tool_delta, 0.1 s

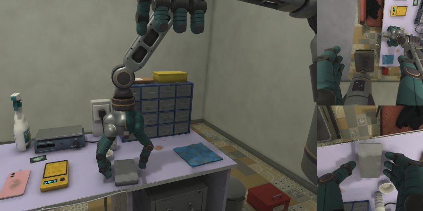R -118 464 732, 1 100 -1, -97 1 -23, 105, tips 0 -68 232, 37 65 235, 0 65 235, -37 65 235. L -5 -43 522, 0 100 0, -37 0 93, 202, tips 0 120 232, 37 -117 234, 0 -117 234, -37 -117 234. Camera 1257, 1 29 96, 100 -3 0

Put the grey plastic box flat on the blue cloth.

R498500510499500500488t500508500i500492500m500492500r500492500 L500500500500500500500
